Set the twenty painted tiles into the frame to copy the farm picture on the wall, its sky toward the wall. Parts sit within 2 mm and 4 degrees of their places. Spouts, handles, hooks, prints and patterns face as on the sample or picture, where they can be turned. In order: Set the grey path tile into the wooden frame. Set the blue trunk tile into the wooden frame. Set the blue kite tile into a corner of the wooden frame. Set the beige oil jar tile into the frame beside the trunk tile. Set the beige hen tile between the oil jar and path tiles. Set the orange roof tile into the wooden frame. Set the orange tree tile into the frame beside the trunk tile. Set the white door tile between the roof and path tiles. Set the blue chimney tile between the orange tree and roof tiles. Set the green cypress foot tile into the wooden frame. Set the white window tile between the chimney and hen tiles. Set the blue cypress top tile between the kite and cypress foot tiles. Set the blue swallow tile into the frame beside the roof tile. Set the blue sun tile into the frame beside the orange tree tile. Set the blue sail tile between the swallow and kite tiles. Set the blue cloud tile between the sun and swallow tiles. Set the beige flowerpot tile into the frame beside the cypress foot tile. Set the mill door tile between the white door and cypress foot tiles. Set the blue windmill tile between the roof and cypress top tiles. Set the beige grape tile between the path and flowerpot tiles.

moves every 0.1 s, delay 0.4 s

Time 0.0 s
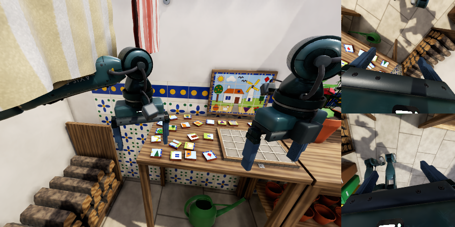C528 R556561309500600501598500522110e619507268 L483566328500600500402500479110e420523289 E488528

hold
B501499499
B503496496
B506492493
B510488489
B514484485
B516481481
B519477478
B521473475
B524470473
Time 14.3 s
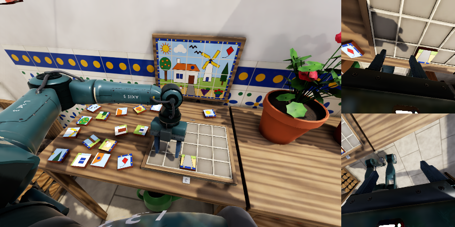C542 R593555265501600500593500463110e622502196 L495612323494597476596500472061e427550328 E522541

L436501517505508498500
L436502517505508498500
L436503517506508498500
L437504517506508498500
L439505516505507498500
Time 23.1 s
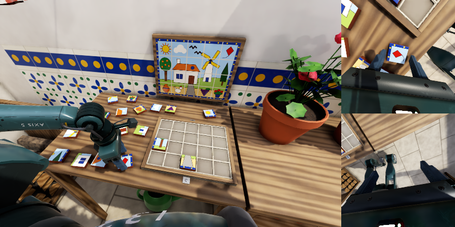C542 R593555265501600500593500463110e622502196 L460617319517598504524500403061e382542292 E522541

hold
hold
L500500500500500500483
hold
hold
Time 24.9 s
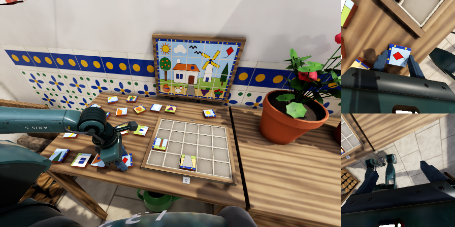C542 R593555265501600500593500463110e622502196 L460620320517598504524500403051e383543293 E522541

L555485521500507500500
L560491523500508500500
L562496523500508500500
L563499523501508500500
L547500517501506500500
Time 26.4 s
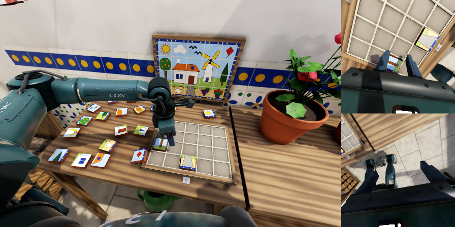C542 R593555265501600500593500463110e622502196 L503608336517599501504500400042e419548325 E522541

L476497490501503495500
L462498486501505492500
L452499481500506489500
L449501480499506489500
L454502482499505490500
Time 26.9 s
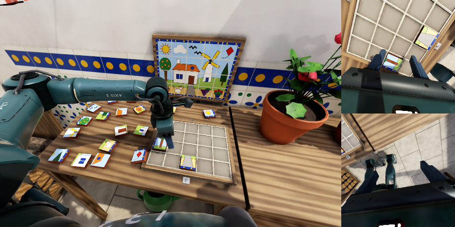C542 R593555265501600500593500463110e622502196 L501607335519598501504500400064e416548323 E522541

L466503486499504493500
L480502492500502496500
L490502496500501498500
hold
hold
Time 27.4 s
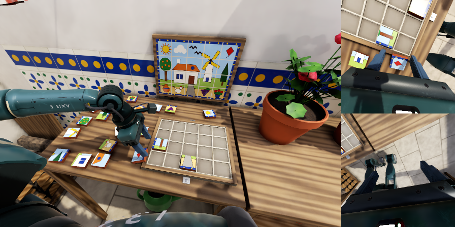C542 R593555265501600500593500463110e623502196 L478607326535594498495500400064e389545302 E522541

hold
L500502501498500500500
L500505501497500500500
L500509502496501499500
L500513502496501499500
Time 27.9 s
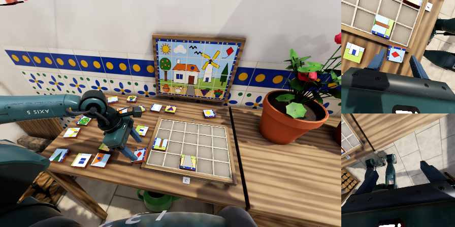C542 R593555265501600500593500463110e622502196 L473608324539592498493501400064e384543295 E522541

L500516501
L500517500499500500500
L500515500499500500500
L500512501
L500507501
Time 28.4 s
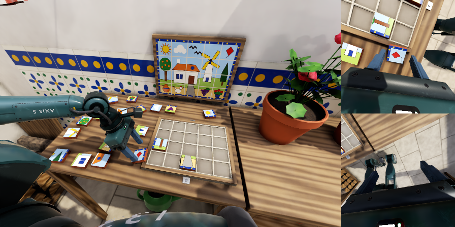C542 R593555265501600500593500463110e622502196 L472611325540591492492495400064e385544296 E522541

L500504500500500500480
hold
L500500500
hold
hold
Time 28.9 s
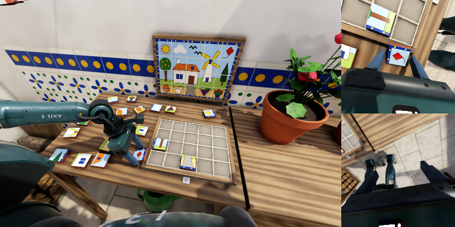C542 R593555265501600500593500463110e622502196 L473618325540591491492494401064e386546298 E522541

hold
L500499500500500500492
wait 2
L500498500
L500495500
L503490501
L507487503501500501500
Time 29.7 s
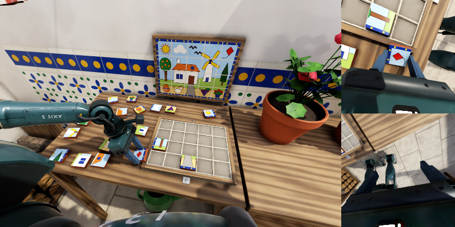C542 R593555265501600500593500463110e622502196 L473618325540591491492494401051e386546298 E522541

L518484507501501503500
L531484511501502504500
L545486517501502506500e542507544
L555489520501502508500e557505551
L561493522502502509500e568504550
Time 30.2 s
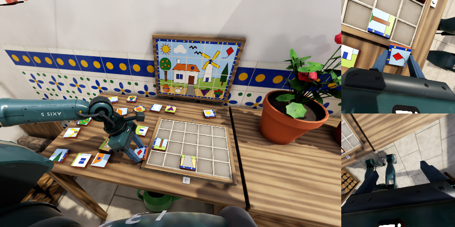C542 R593555265501600500593500463110e622502196 L474615325540591491492494401051e386545299 E522541

L563497523503502509500e572504542
L563500523503502509500e577501534
L563500523503503509500
L564502523503503508500
L563504523504503508500
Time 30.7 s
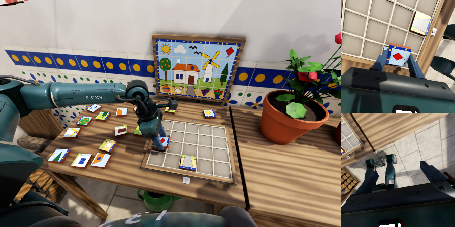C542 R593555265501600500593499463110e622502196 L497608334528596492488495401051e409548320 E522541

L560506522504503508500
L556506521503503508500
L549506519503502506500
L540507515503502505500
L526506510
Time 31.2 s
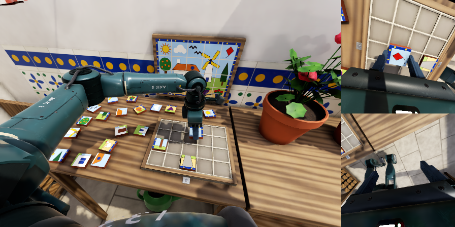C542 R593555265501600500593499463110e622502196 L530609346512599495485497401051e450548331 E522541

L514504506501501502500
hold
L501501501
hold
hold
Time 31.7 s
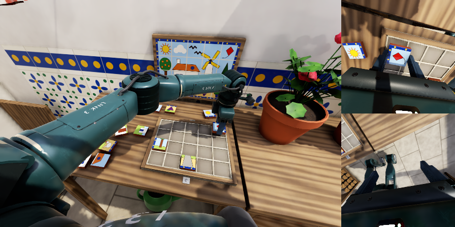C542 R593555265501600500593499463110e622502196 L553612354500600499481499402051e485548323 E522541

L500503501
L500506501
L501509501501500499500
L501510501
L500509500500500500500
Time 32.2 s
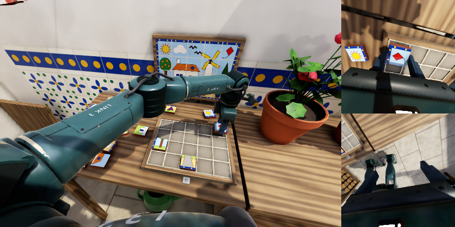C542 R593555265501600500593500463110e622502196 L554613355500600500481500402051e488548321 E522541

L500507500
L500504500
L500504500500500500510
hold
hold
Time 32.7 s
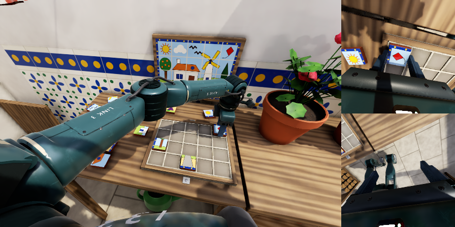C542 R593555265501600500593500463110e622502196 L554617355500600500481500402051e488551321 E522541

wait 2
L500499500
L500497500
L498494501500501500500
L493492503
L482491508500504500500
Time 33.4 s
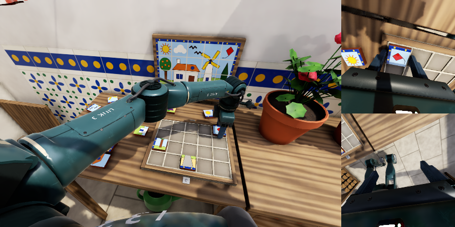C542 R593555265501600500593500463110e622502196 L554618355500600500481500402061e488551320 E522541

L470491513500507500500
L456491519500509500500
L446493523500511500500
L439496525500513500500
L438498525500514500500
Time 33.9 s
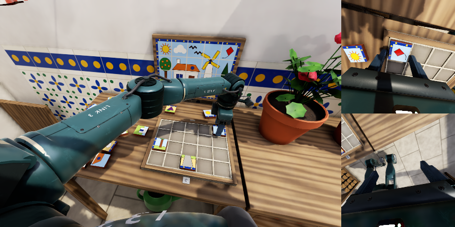C542 R593555265501600500593500463110e622502196 L551615356500600500478500402061e484550323 E522541

L438499526499513500500
L439500526499513501500
L438501526500513501500
L438501526500513501500
L438502526500513500500
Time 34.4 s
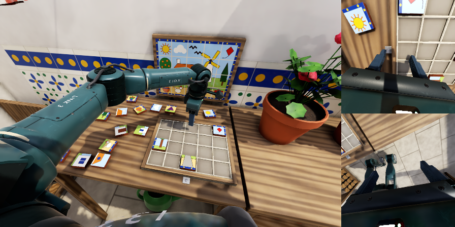C542 R593555265501600500593500463110e622502196 L524612368501600501458501409061e458547331 E522541

L439504526500514500500
L439505526500513500500
L442506524500513501500
L451506520500511501500
L462505516500509500500
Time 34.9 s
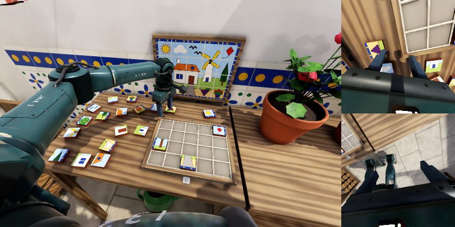C542 R593555265501600500593500463110e622502196 L492612382500600500438501421061e437547330 E522541

L476504510500505500500
L488503505
L497501502500501501500
L499500501
hold
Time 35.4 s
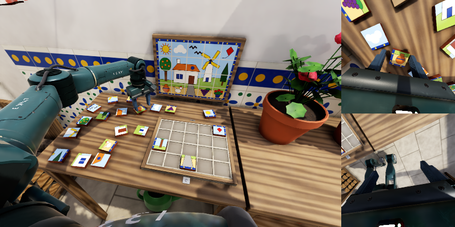C542 R593555265501600500593500463110e622502196 L465615393501600500423501436061e428548328 E522541

L500500500
hold
L500503501500501499500
L500506501500502499500
L500509501500502500500
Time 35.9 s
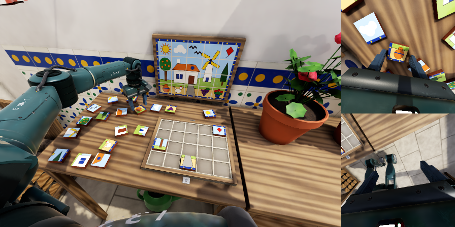C542 R593555265501600500593500463110e622502196 L461616395500600500422500437061e428548328 E522541

L501509501501502500500
L500509501
L499508501
hold
hold
hold
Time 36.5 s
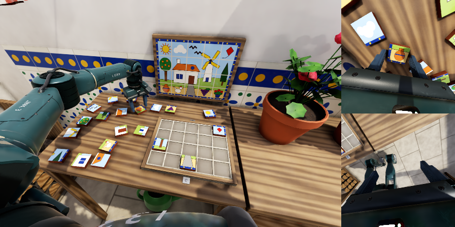C542 R593555265501600500593500463110e622502196 L462619395501600500420501440061e429550328 E522541

L500500500500500500483
hold
L500501500
hold
hold
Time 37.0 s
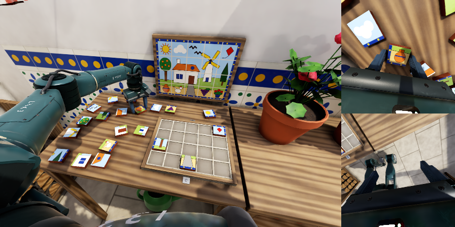C542 R593555265501600500593500463110e622502196 L461621395501600501420501440061e430551328 E522541

L500501500500500500492
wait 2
L500498500
L501494499
L501488498500498500500
L502483495500495500500
L505481486500487500500
L509480477499479500500
L512482466499469500500
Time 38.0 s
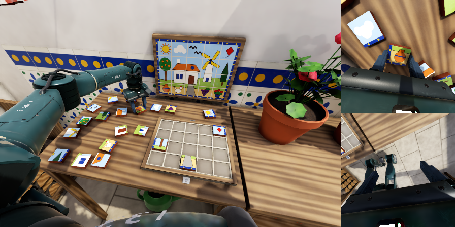C542 R593555265501600500593500463110e622502196 L462620395501600501420501440051e429550328 E522541

L516486458500462500500e474490490
L518492454500457499500e475492489
L518496452499456499500
L518499452499456499500
L518500452499455500500
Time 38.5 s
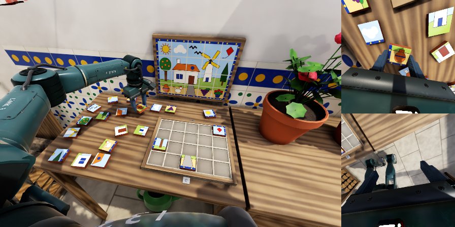C542 R593555265501600500593500463110e622502196 L465611386500600500441500419051e420546326 E522541

L519501452499455500500
L519501452500455499500
L519502452500455499500
L518503453499455499500
L518505453499456500500e506503503
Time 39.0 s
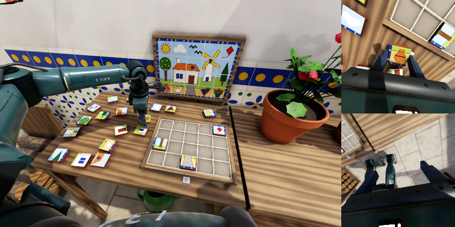C542 R593555265501600500593500463110e622501196 L474608361500600501514501401051e411543321 E522541

L517506455499458500500e508504504
L515507462500464500500e507506504
L511507471500472499500e507507503
L507504482500482499500
L504503490499490500500
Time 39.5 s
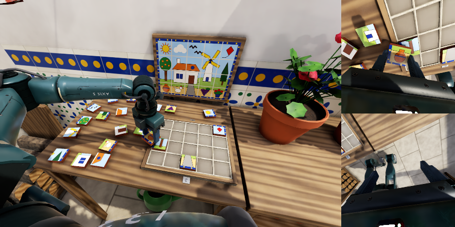C542 R593555265501600500593499463110e622501196 L483610337500600501580500440051e410546320 E522541

hold
hold
hold
L499502499
L499505499
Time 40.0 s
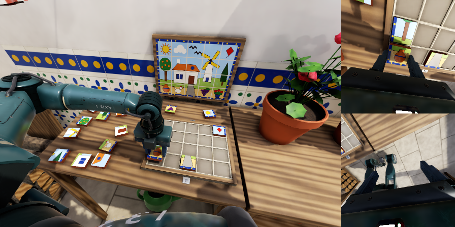C542 R593555265501600500593500463110e622502196 L488613323501600501598500480051e413548322 E522541

L499508498
L499509499
L500509499
L500507500500499500500
L500504500
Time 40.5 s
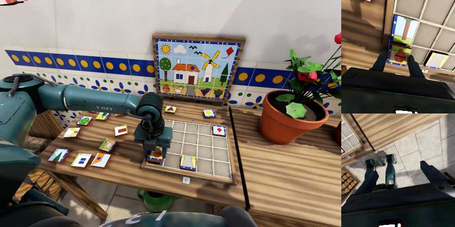C542 R593555265501600500593500463110e622502196 L488614323500600500598500480051e413549322 E522541

L500502500500500500510
hold
hold
hold
hold
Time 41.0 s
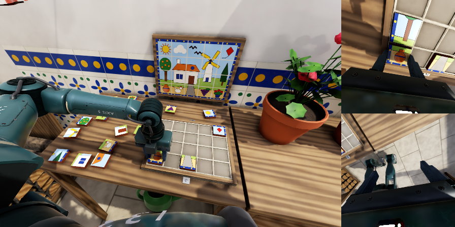C542 R593555265501600500593500463110e622502196 L488618322500600500598500481051e413551322 E522541

L500498500
L500497501
L498495501
L494493502
L484491505500501500500
L472491508500502500500
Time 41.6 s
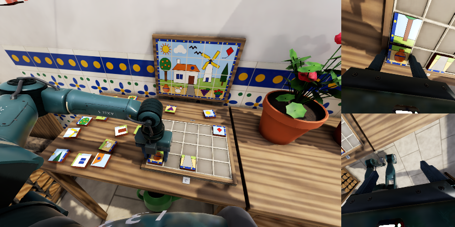C542 R593555265501600500593500463110e622502196 L488617322500600500598500481061e414551322 E522541

L459493512500502500500
L450495515500503500500
L446498516500504500500
L444501516500504501500
L444503517500503501500
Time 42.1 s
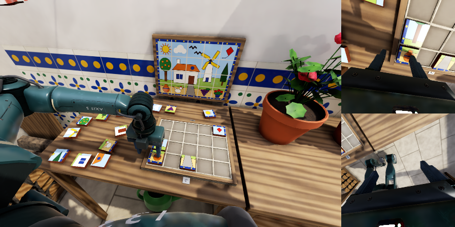C542 R593555265501600500593500463110e622502196 L480614325500600500598500479061e407548318 E522541

L447504516500503500500
L455505514500503500500
L465505510
L478504507500502501500
L489502504
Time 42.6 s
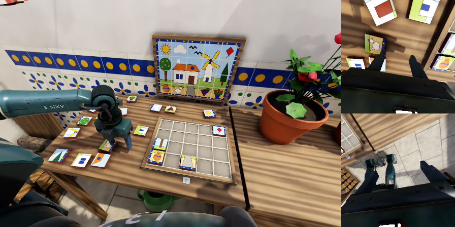C542 R593555265501600500593500463110e622502196 L452613334500600500596500474061e388543301 E522541

hold
hold
hold
L500503500
L500506500500499500500
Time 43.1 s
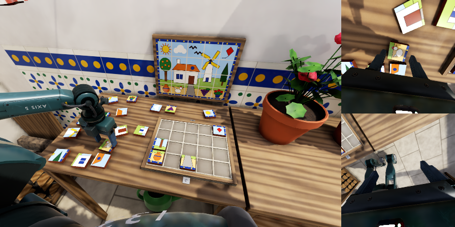C542 R593555265501600500593500463110e622502196 L439615338500600500595500470061e382541292 E522541

L500509500
L500511500
L500510500
L500508500
L500505500
hold
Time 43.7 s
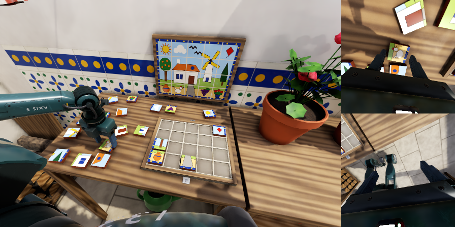C542 R593555265501600500593500463110e622502196 L439617338500600500596500471061e382542292 E522541

hold
L500500500501500500483
hold
L499500500500500500500
hold
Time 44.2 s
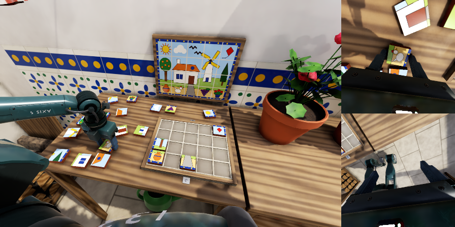C542 R593555265501600500593500463110e622502196 L439621338500600500596500471061e383542293 E522541

hold
L500500500500500500492
hold
hold
L500497500
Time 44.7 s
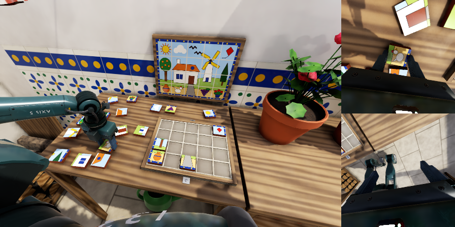C542 R593555265501600500593500463110e622502196 L438621338500600501596500471051e382542293 E522541

L501494500
L503488500500501500500
L507485498500504500500
L517482495500511500500
L529481492500519500500
L543483489500528500500e515502524
L552487486500534500500e524502533
L557492485500537501500e531503539
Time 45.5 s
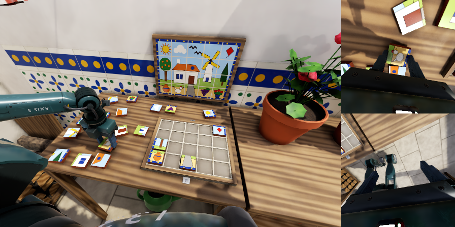C542 R593555265501600500593500463110e622502196 L440617337500600501595500469051e382542293 E522541

L558497484499538500500
L559501484499538500500
L559503484500538500500
L559504484500538500500
L556505484500536500500e554505529
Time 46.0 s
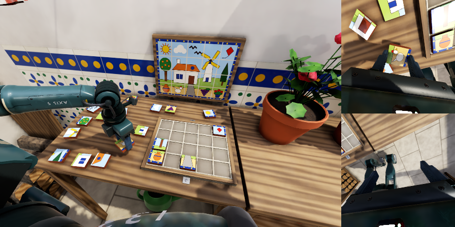C542 R593555265501600500593499463110e622502196 L462609331500600501568501427051e392543306 E522541

L547506487500531500500
L537505490500524499500
L523504494500515499500
L511503497500507499500
L504501499500503500500
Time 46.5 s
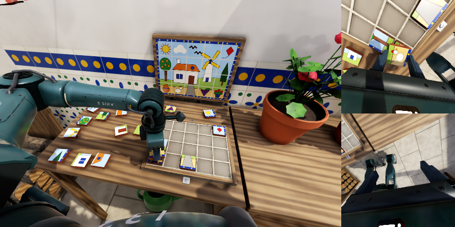C542 R593555265501600500593499463110e622502196 L492611323499600500507501400051e417547324 E522541

hold
L500500500
hold
hold
hold
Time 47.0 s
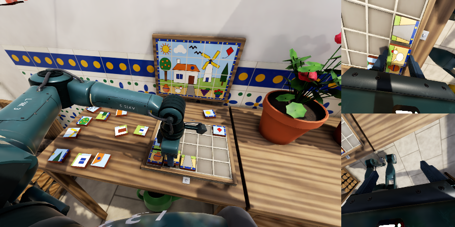C542 R593555265501600500593499463110e622502196 L503613320500600501481501402051e428548328 E522541

L499502500
L499505500
L499508500499500500500
L499510499
L499509500
L500507500
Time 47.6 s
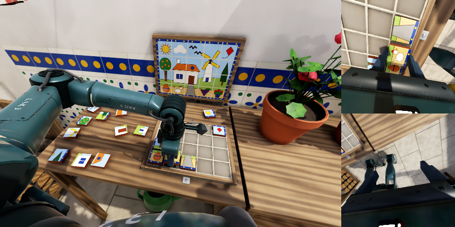C542 R593555265501600500593500463110e622502196 L503613320500600501481501402051e428548328 E522541

L500504500
L500503499500500500510
hold
hold
hold
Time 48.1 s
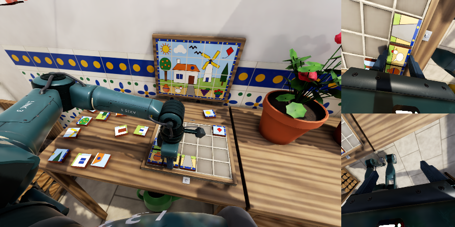C542 R593555265501600500593500463110e622502196 L502617320500600500481500402051e428550328 E522541

hold
L500498500
L499496501
L497494501
L492493500
L479491500
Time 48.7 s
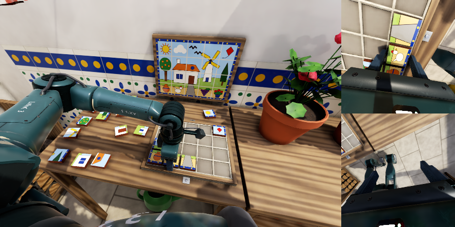C542 R593555265501600500593500463110e622502196 L502618320500600500481500402061e428551328 E522541

L464491501500499500500
L447492501
L435494501500499500500
L428498501
L426501501500499500500
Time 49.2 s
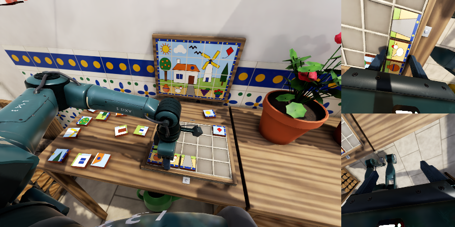C542 R593555265501600500593500463110e622502196 L498615320500600500481500402061e424549327 E522541

L427504500
L430505500500499501500
L440505501
L453505501
L471504501
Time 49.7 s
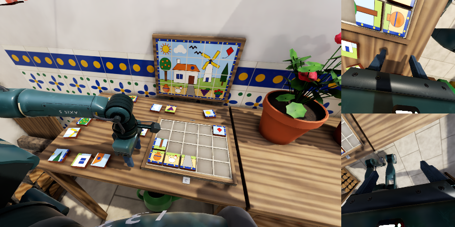C542 R593555265501600500593500463110e622502196 L466613321501600500483500402061e392544306 E522541

L485503500
L495501500
hold
hold
hold
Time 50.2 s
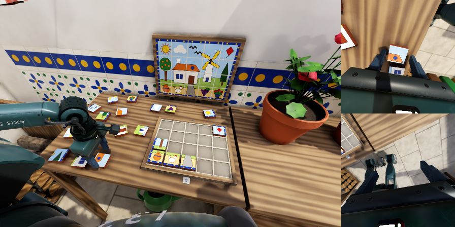C542 R593555265501600500593500463110e622502196 L438615321501600500483501401061e377539282 E522541

L500503501500499500500
L500506501
L500509501
L501510501
L501509500
L500508500
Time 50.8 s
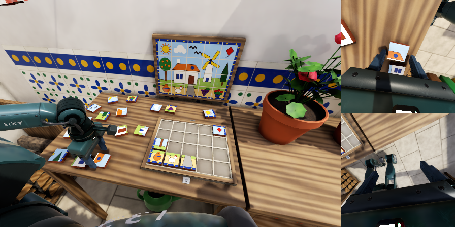C542 R593555265501600500593500463110e622502196 L437616321500600500484500401061e377539281 E522541

hold
hold
L500500500
L500500500500500500483
L500501500
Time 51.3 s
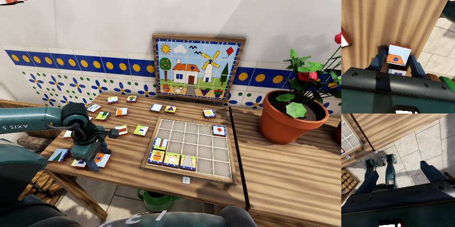C542 R593555265501600500593500463110e622502196 L437621321500600500484500401061e378539283 E522541

hold
hold
hold
L500501500500500500492
hold
hold
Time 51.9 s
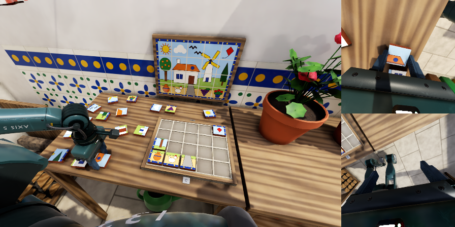C542 R593555265501600500593500463110e622502196 L437621321500600500484500401051e378539283 E522541

L500498500
L500494500
L503488501500499500500
L508484502500496500500
L519481506500490500500
L532481510500483500500
L547483514500476500500e524506547
L557487517500471500500
L563491520500467500500
